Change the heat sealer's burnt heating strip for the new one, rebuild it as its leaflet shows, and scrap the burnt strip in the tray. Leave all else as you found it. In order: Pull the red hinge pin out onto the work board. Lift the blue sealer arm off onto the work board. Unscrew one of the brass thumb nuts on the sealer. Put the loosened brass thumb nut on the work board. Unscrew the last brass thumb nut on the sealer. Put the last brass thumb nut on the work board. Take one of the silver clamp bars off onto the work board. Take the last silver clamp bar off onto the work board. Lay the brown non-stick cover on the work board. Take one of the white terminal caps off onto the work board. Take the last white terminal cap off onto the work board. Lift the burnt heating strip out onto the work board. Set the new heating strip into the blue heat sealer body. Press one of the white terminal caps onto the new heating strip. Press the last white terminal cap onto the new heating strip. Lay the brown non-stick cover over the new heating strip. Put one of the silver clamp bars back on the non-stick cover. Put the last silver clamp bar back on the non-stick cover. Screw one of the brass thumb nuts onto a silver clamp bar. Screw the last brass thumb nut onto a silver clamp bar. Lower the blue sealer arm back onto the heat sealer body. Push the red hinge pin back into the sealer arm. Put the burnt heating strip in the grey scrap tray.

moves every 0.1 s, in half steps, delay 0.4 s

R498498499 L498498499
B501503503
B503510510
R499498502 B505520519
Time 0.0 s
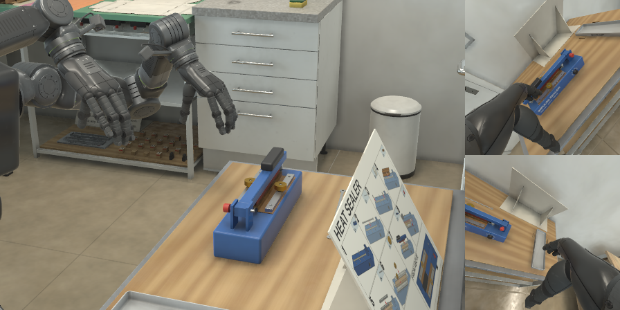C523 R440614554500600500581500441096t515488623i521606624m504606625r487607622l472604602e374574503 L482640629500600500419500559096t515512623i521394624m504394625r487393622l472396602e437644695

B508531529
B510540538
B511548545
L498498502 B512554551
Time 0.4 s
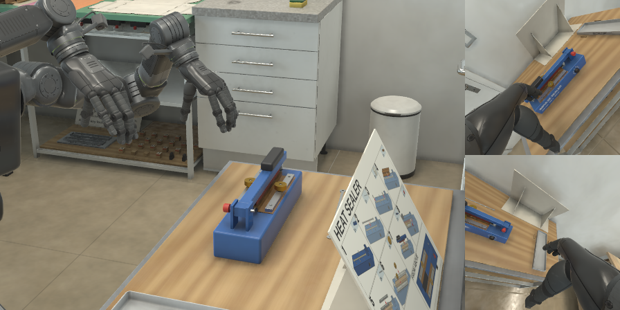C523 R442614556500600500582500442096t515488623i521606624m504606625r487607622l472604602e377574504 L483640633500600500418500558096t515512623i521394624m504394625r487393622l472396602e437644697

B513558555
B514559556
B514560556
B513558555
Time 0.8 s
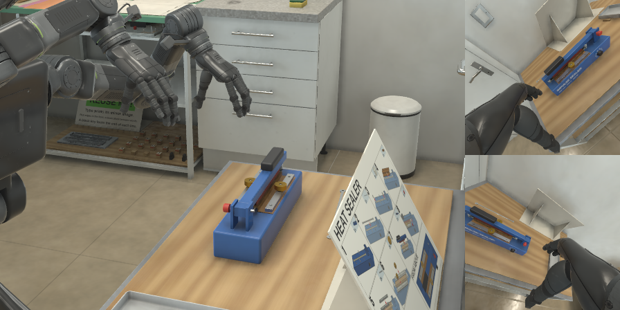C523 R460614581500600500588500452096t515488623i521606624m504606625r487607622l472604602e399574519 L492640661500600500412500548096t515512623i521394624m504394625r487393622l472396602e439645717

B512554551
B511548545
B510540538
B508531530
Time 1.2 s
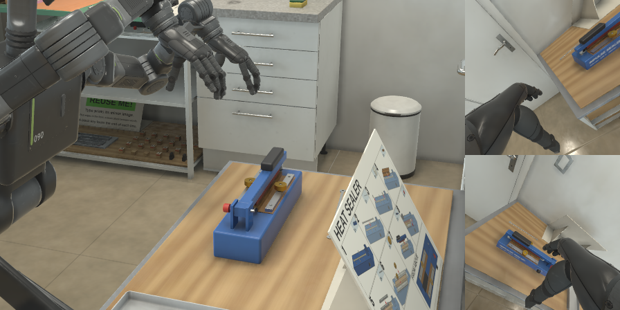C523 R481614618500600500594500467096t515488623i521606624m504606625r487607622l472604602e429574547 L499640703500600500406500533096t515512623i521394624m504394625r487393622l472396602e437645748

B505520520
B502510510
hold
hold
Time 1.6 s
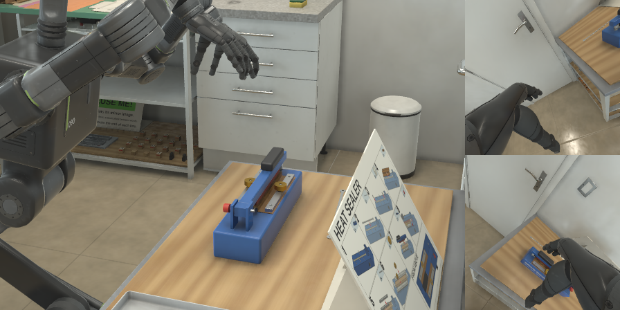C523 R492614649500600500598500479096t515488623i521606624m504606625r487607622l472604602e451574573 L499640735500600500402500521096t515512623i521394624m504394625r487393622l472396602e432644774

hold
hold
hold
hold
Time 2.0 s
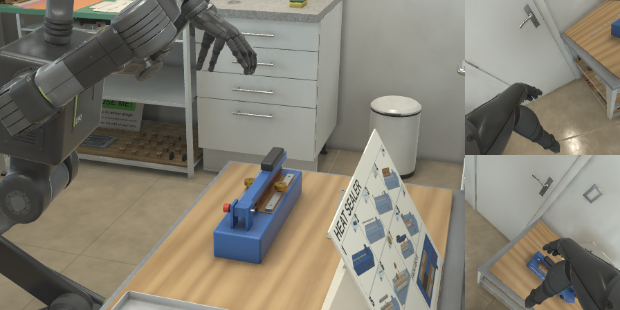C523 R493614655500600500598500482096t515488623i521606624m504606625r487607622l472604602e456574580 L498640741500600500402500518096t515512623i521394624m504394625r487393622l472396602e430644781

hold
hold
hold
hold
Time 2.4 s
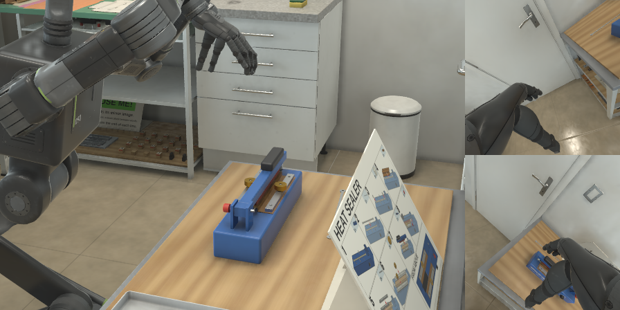C523 R494614655500600500598500482096t515488623i521606624m504606625r487607622l472604602e457574581 L499640742500600500402500518096t515512623i521394624m504394625r487393622l472396602e430645781

hold
E488500
E462499
E428499
E398498
E382498
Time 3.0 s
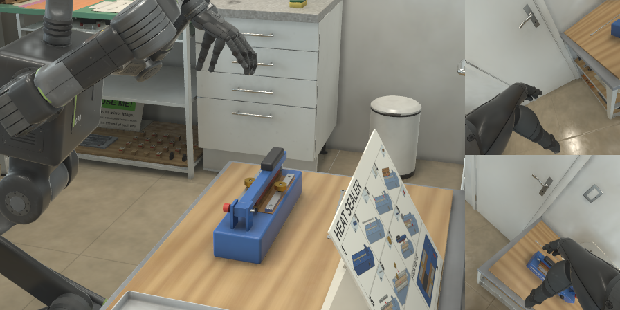C523 R494614655500600500598500482096t515488623i521606624m504606625r487607622l472604602e456574581 L498640742500600500402500518096t515512623i521394624m504394625r487393622l472396602e430644781

E384498
E404498
E439499
hold
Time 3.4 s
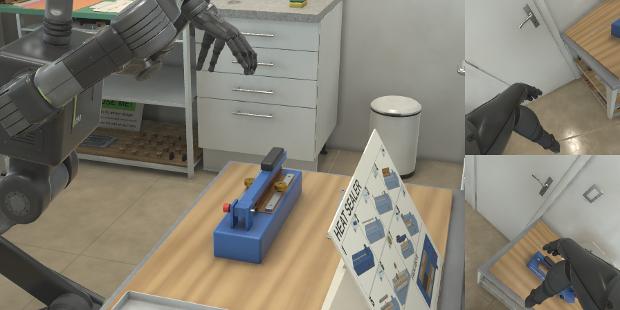C523 R493614655500600500598500482096t515488623i521606624m504606625r487607622l472604602e456574581 L498640742500600500402500518096t515512623i521394624m504394625r487393622l472396602e430644781

hold
hold
hold
hold
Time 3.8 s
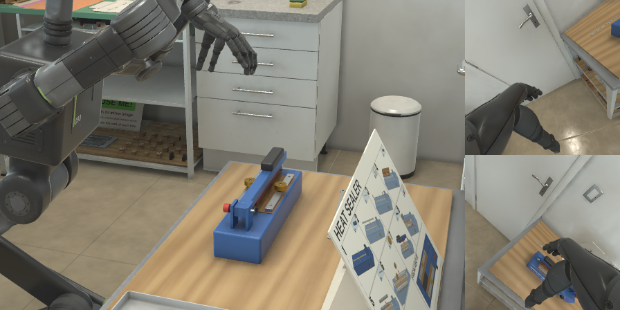C523 R493614655500600500598500482096t515488623i521606624m504606625r487607622l472604602e456574581 L498640742500600500402500518096t515512623i521394624m504394625r487393622l472396602e430644781

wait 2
R497498499503500501500
R495500503506502503500
R491504508512504505500e500500500
R486508515518506510500e498498497
R481510523526508513500e496496493
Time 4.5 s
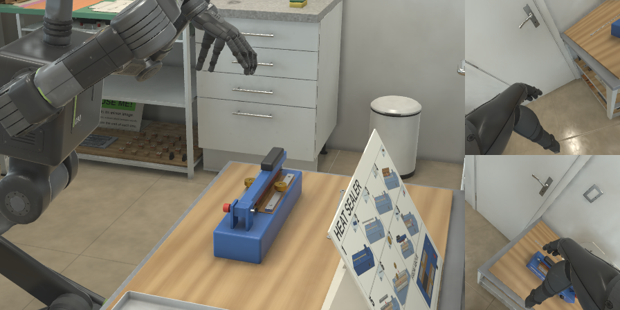C523 R493614655500600500598500482096t515488623i521606624m504606625r487607622l472604602e456574581 L498640742500600500402500518096t515512623i521394624m504394625r487393622l472396602e430645781

R475510529533510517500e496498489
R471510533539514523500e496500486
R465506539545520529500e499504487
R462500546551526535500e497502483
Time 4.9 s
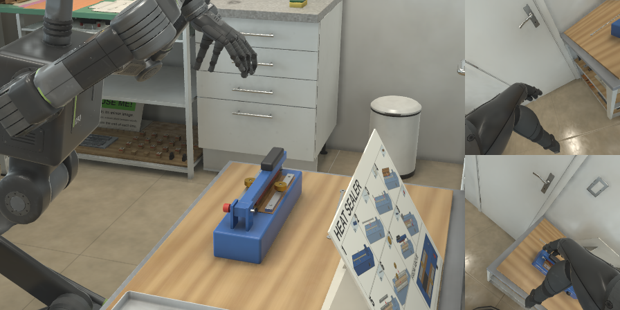C523 R492616658495599509598507479096t515488623i521606624m504606625r487607622l472604602e456574580 L498640742500600500402500518096t515512623i521394624m504394625r487393622l472396602e430644781

R458492550558530543500e495502480
R456484551562536550500e493502476
R457472553566542556500e493502476
R462456553567550563500e494504474
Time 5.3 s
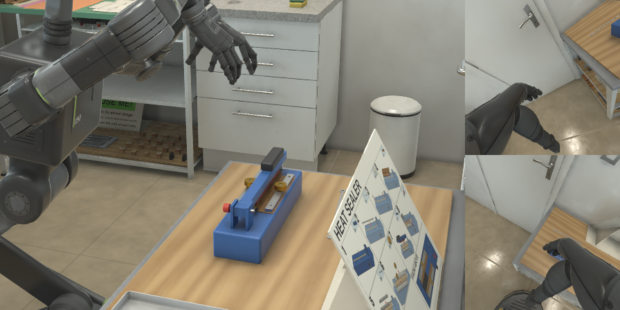C523 R486617666482592536592528474096t515488623i521606624m504606625r487607622l472604602e456574578 L498640741500600500402500518096t515512623i521394624m504394625r487393622l472396602e430644781

R468442549569556573500e493504472
R480430542570560584500e492506470
R496420533571564593500e489504469
R515410521572568602500e490508467
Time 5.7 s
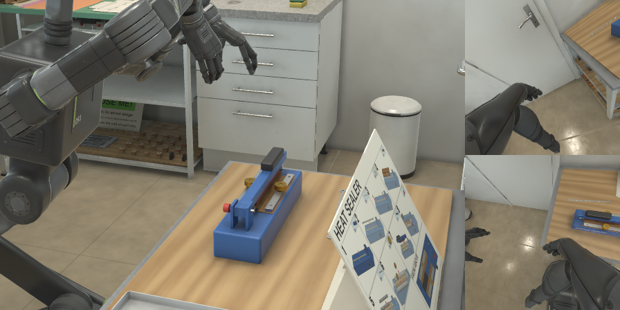C523 R478613678470560574569567473096t515488623i521606624m504606625r487607622l472604602e455574573 L498640741500600500402500518096t515512623i521394624m504394625r487393622l472396602e430645781

R535404507572572611500e490508467
R554406489572572618500e489510465
R573416471573572624500e485508462
R590430452577572631500
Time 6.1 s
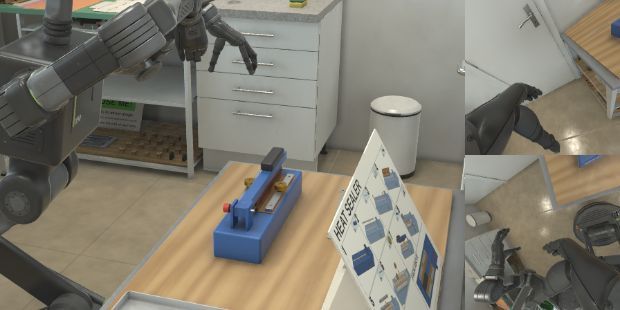C523 R476597687489506599512599496096t515488623i521606624m504606625r487607622l472604602e453575568 L498640741500600500402500518096t515512623i521394624m504394625r487393622l472396602e430645781

R602448433579572630500
R609468413582570631500
R610488396583572630500
R605512382584572622500
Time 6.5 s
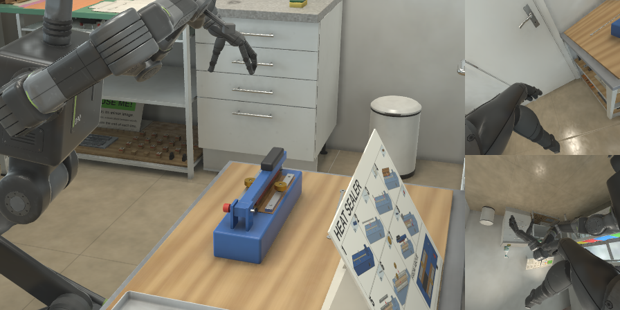C523 R489579685547474584450570550096t515488623i521606624m504606625r487607622l472604602e450576561 L498640741500600500402500518096t515512623i521394624m504394625r487393622l472396602e430645781

R594532372584574615500e478502471
R580554364586578610500e480506470
R563568358586580603500e479504473
R543584356584584595500e480504474
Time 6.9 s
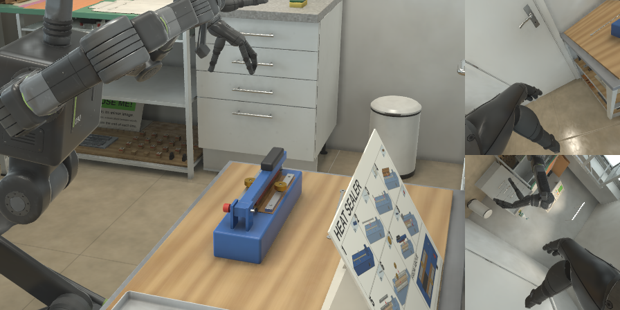C523 R512576666591504541460485590096t515488623i521606624m504606625r487607622l472604602e447578554 L498640741500600500402500518096t515512623i521394624m504394625r487393622l472396602e430645781

R522594357580588588500e479502475
R499598364573588580500e478500478
R478596369565590571500e479500480
R462594372555592563500e478496483
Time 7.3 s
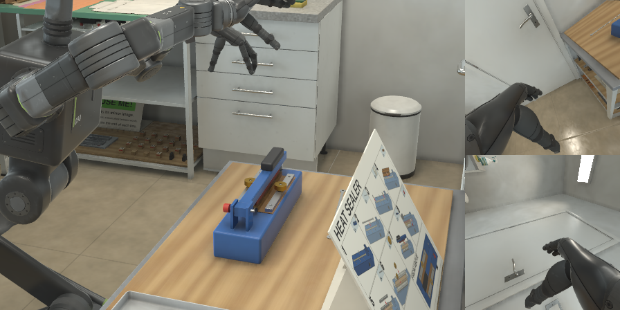C523 R527589640582556512536434565096t515488623i521606624m504606625r487607622l472604602e443579548 L498640742500600500402500518096t515512623i521394624m504394625r487393622l472396602e430645781

R448584380544590555500e479496484
R437576386534588550500e481494488
R432562396525584543500e482494490
R426550406517578536500e482490492
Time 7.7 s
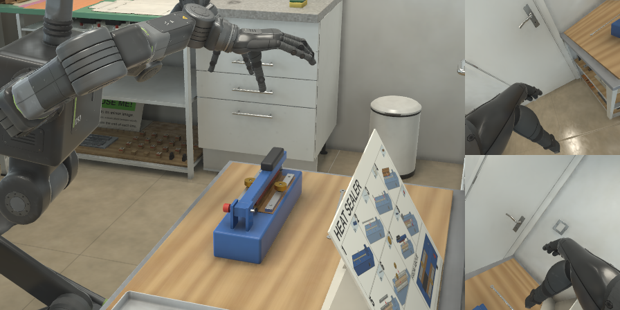C523 R526609614549587509587452496096t515488623i521606624m504606625r487607622l472604602e438580543 L498640741500600500402500518096t515512623i521394624m504394625r487393622l472396602e430645781

R423542413509574532500e482490492
R424530422505566527500e484492493
R428522433500558523500e485492495
R430516441498552520500
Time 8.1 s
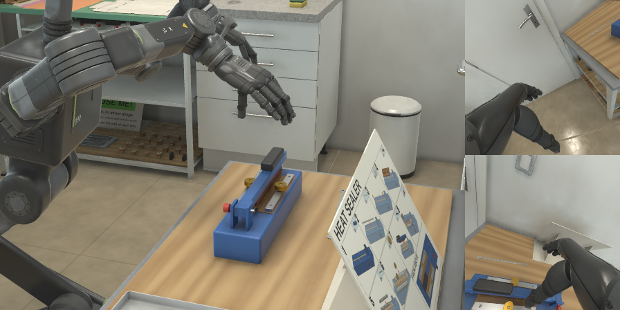C523 R513624593524597509578486439096t515488623i521606624m504606625r487607622l472604602e434579540 L498640742500600500402500518096t515512623i521394624m504394625r487393622l472396602e430645781

R439510452496544516500
R448504459495538515500
R456502468494530513500
R465500476496522509500
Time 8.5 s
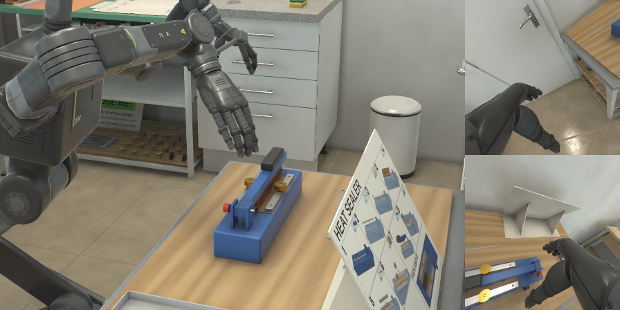C523 R499630578511599505546500411096t515488623i521606624m504606625r487607622l472604602e431578538 L498640741500600500402500518096t515512623i521394624m504394625r487393622l472396602e430645781

R476498484497514506500
R487498489499508505500
hold
hold
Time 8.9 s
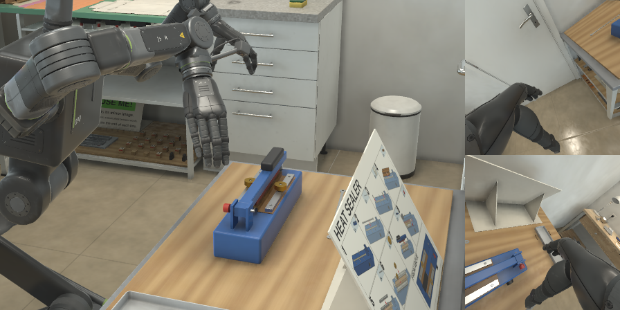C523 R489631571502600501523500403096t515488623i521606624m504606625r487607622l472604602e429578537 L498640741500600500402500518096t515512623i521394624m504394625r487393622l472396602e430645781

hold
hold
R497498499
hold
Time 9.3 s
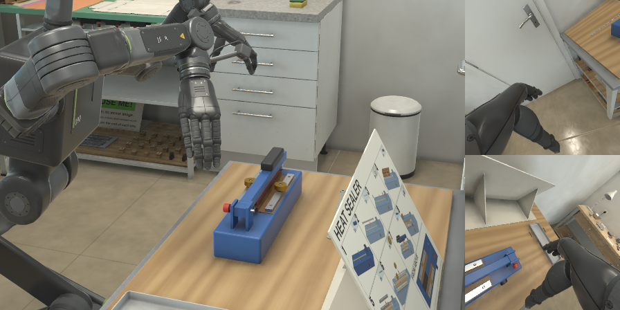C523 R486631569499600500518500402096t515488623i521606624m504606625r487607622l472604602e428577537 L498640741500600500402500518096t515512623i521394624m504394625r487393622l472396602e430645781

R496498498
hold
R496498498
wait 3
Ri499500500m500490500r500497501
Ri497500500m500465493r500476499l501488505
Ri495500500m501445471r501442481l504457504
Ri495500500m502451457r502440455l507437481
Rm502473461r503461449l506449456
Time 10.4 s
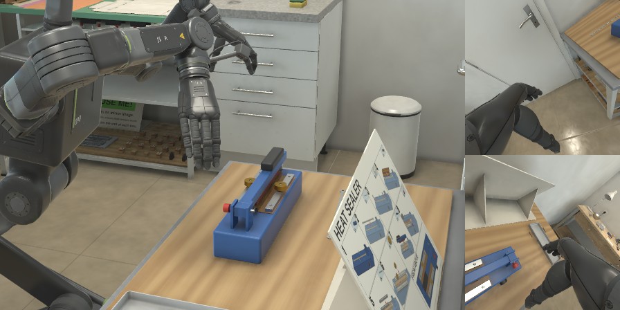C523 R486631569499600500518500402096t515488623i521606624m504606625r487607622l472604602e428577537 L498640741500600500402500518096t515512623i521394624m504394625r487393622l472396602e430645781

Rm501492479l503477457
Rm500498493r501499488l500498475
Rm500499495r500500497l500501494
Rm500500496r500501496l500501496
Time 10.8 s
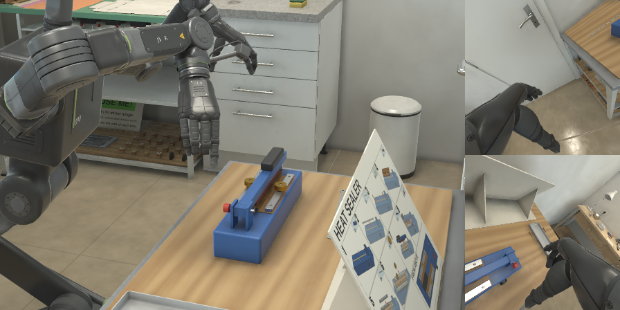C523 R486631569499600500518500402076t515488623i517605624m505552599r488551603l476561605e428577537 L498640741500600500402500518096t515512623i521394624m504394625r487393622l472396602e430645781

hold
Rr500500498l501500498
R499500498499502498500t500504501i500490502
R501506497499506498500t500510502i500484502e502490508
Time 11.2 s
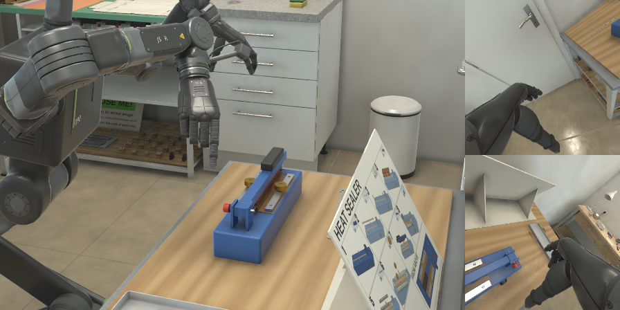C523 R486631569499600500518500402072t515488623i515605624m506543577r490540569l478538562e428577537 L498640741500600500402500518096t515512623i521394624m504394625r487393622l472396602e430645781

R502512496500510500500t500511501i500484501e504486511
R505512497502512499500t500513500i500488500e505486513
R505514497502512499500t500510500i500489500e510492513
R504514495500512500500t500511500i500488500e511498510
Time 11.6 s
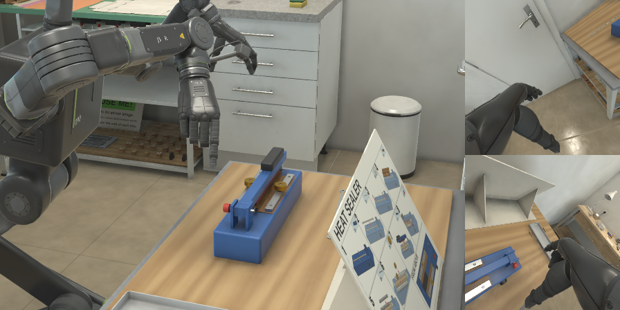C523 R486631569500600500518500402070t515488623i515603624m506544574r490540566l479539560e428577537 L498640741500600500402500518096t515512623i521394624m504394625r487393622l472396602e430645781

R504516495500514500500t500512500i500488500e514502508
R504518495500514500500t500511500i500488500
R507518496500516500500t500510500i500495500
R509522495500518500500t500509500i500496500
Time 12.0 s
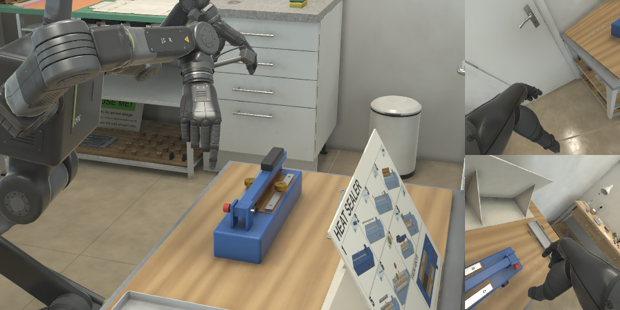C523 R487634569500600500511500401046t515504624i515584626m506544574r490540566l479539560e429575539 L498640742500600500402500518096t515512623i521394624m504394625r487393622l472396602e430645781

R510524494500520500500t500499500i500497500
R510526494499522498500t500504499i500490498m500500499r500501499l500501499
R510526494501522497500t500503500i500499500m501500500l500501500
R509526495502522499500t500505500m500500501
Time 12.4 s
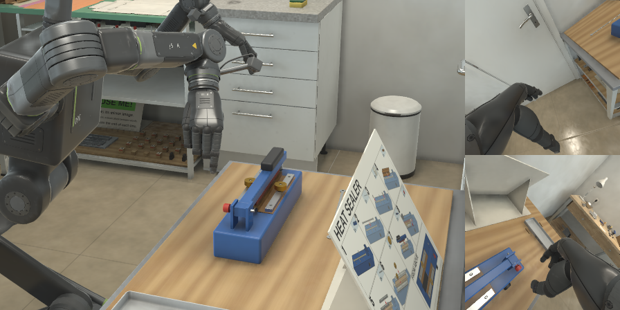C523 R489637568500600500501500400026t515516625i515571626m506544574r490540566l479539560e432576540 L498640741500600500402500518096t515512623i521394624m504394625r487393622l472396602e430645781

R508526493500520500500t500501500i500502500m500500501
R506522494500518500500t500502500i500501500r500500501
R504518495500514500500
R502514496500512500500
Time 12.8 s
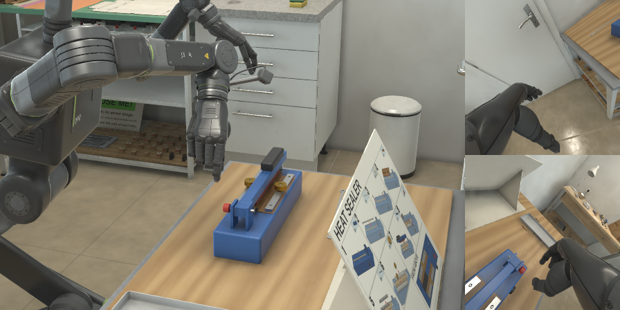C523 R491643567500600500487500401018t515521624i515565625m506544574r490540566l479539559e437578542 L498640741500600500402500518096t515512623i521394624m504394625r487393622l472396602e430645781

R502514496500510500500
R503514498500508500500
R503514498502508499500
R502514496499508498500
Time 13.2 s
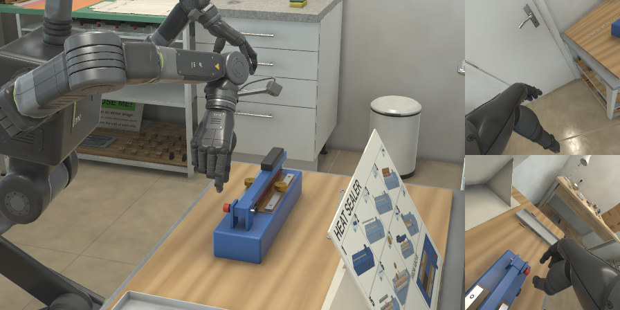C523 R493647566500600500475500403017t515524624i516568625m506544575r490541566l479539560e440581544 L499640741500600500402500518096t515512623i521394624m504394625r487393622l472396602e430645781

R501512497500506500500
R501506497500504500500
hold
hold
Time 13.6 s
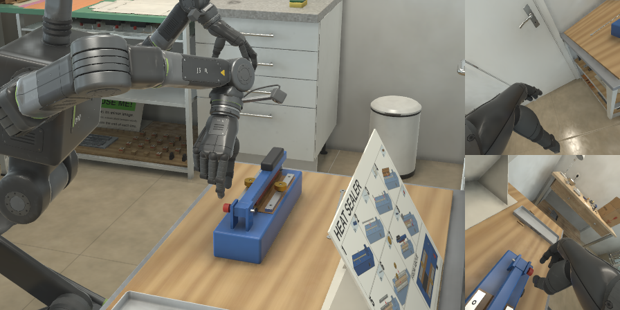C523 R494650566500600500469500405017t515524624i516568625m506544575r490541566l479539560e442583544 L498640742500600500402500518096t515512623i521394624m504394625r487393622l472396602e430645781

hold
hold
R497512499e501500502
R497524499e505502504
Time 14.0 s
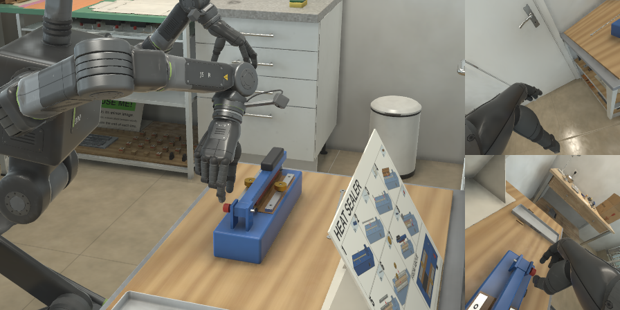C523 R494652566500600500466500406017t515524624i516568625m506544575r490541566l479539560e443584545 L498640742500600500402500518096t515512623i521394624m504394625r487393622l472396602e430645781

R497532499e508510502
R497528499t500503500i500498500
R496524498t500505500i500496500
R496518498i500495500
Rt500505500i500495500
Rt500504500i500495500
